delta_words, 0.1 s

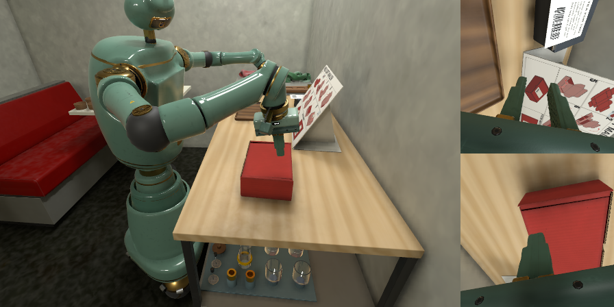R 129 339 599, 19 97 13, -97 17 18, 0. L 257 359 1353, 58 71 -39, 69 -69 -22, 30. Base. Camera 1300, -2 50 87, 100 4 0

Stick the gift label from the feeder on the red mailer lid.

R right 0 tipaway 0 L right 22 up 3 away 53 tipnear 1 ccw 4 tipright 12 B500500500
